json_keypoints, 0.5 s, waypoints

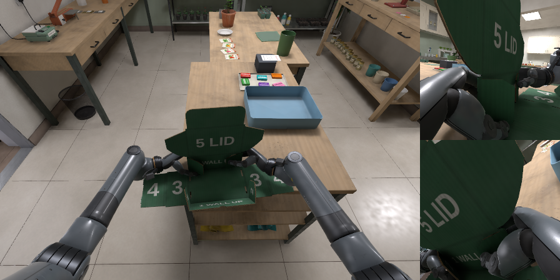R 558 -79 832, -13 96 -26, 99 13 0, 9, tips 19 38 121, 25 64 124, 6 62 123, -14 60 120. L 549 51 802, -16 -82 -55, -76 46 -46, 47, tips 26 -20 123, 27 -83 125, 6 -83 125, -16 -83 121. Base. Head 0 49. Camera 125 1 1439, 66 0 -75, 0 -100 0
{"right": {"points": [572.9, -194.3, 862.9, 543.5, -81.2, 832.1, 572.2, -77.4, 832.2], "thumb": [18.7, 37.6, 121.3], "index": [25.1, 64.0, 124.3], "middle": [5.6, 62.1, 123.3], "ring": [-13.7, 59.7, 120.4]}, "left": {"points": [567.7, 149.2, 868.2, 523.1, 66.0, 786.9, 574.1, 35.5, 817.6], "thumb": [25.9, -19.6, 123.0], "index": [26.8, -83.0, 125.0], "middle": [5.6, -83.1, 124.6], "ring": [-15.8, -83.4, 121.1]}, "base": [0.0, 0.0, 0.000], "head": [0.000, 0.850]}

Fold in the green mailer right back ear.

{"right": {"points": [574.2, -194.5, 861.7, 549.0, -80.7, 831.1, 568.9, -78.1, 831.1], "thumb": [19.6, 55.1, 114.5], "index": [24.1, 51.3, 120.4], "middle": [5.6, 57.5, 121.6], "ring": [-13.8, 58.1, 119.5]}, "left": {"points": [565.5, 146.1, 860.2, 513.8, 68.1, 773.0, 581.0, 27.9, 814.1], "thumb": [5.9, 2.1, 121.1], "index": [26.9, -82.8, 124.9], "middle": [5.6, -82.8, 124.6], "ring": [-15.9, -83.7, 120.9]}, "base": [0.0, 0.0, -0.001]}
